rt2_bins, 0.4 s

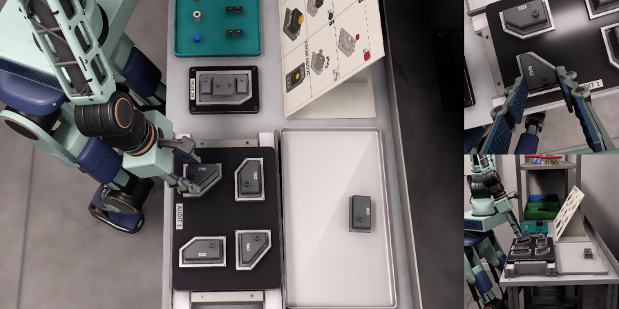R 360 -191 117, 37 14 -92, 36 -93 1, 44. Camera 571 -528 1229, -13 34 -93, 94 35 0

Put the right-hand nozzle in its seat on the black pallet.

0 127 130 122 128 128 128 192
